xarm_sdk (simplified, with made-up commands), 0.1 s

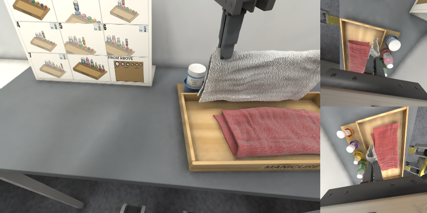R 407 -286 180, -1 13 -99, -99 -11 0, 4. L 386 -86 180, 1 -13 -99, 99 11 0, 4. Base. Head 6 47. Camera 119 8 301, 68 7 -73, 10 -99 0
right.set_servo_cartesian([407.5, -286.2, 179.7, 180.0, 7.2, -83.7])
right.set_gripper_position(31)
left.set_servo_cartesian([385.7, -86.0, 179.7, -180.0, 7.3, 96.3])
left.set_gripper_position(30)
base.move(0.0, 0.0, 0.0)
head.move(5.7, 47.0)

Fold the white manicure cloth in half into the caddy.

right.set_servo_cartesian([407.4, -285.9, 179.8, 180.0, 7.2, -83.7])
left.set_servo_cartesian([385.6, -85.7, 179.8, -180.0, 7.3, 96.2])
head.move(5.6, 46.9)
